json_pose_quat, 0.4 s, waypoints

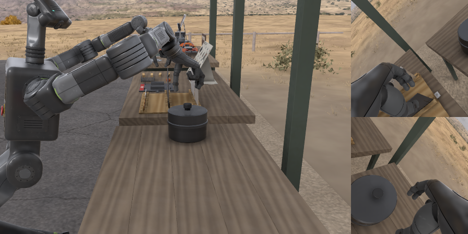R 565 -195 231, 1 -2 -100, 100 0 1, 75, tips 15 2 125, 24 92 125, 6 91 125, -10 40 66, -21 39 60. L 638 218 252, 0 0 -100, -87 50 0, 27, tips 15 -25 124, 24 -68 125, 6 -68 126, -10 -40 66, -21 -39 60. Camera -15 -1311 511, 41 86 -30, 90 -43 -1
{"right": {"position": [0.565, -0.195, 0.231], "rotation": [0.010, 0.707, 0.708, -0.004], "gripper": 0.075, "thumb": [0.015, 0.002, 0.125], "index": [0.024, 0.092, 0.125], "middle": [0.006, 0.091, 0.125], "ring": [-0.010, 0.040, 0.066], "little": [-0.021, 0.039, 0.060]}, "left": {"position": [0.638, 0.218, 0.252], "rotation": [0.000, -0.500, 0.866, -0.001], "gripper": 0.027, "thumb": [0.015, -0.025, 0.124], "index": [0.024, -0.068, 0.125], "middle": [0.006, -0.068, 0.126], "ring": [-0.010, -0.040, 0.066], "little": [-0.021, -0.039, 0.060]}}

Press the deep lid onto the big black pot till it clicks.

{"done": true}
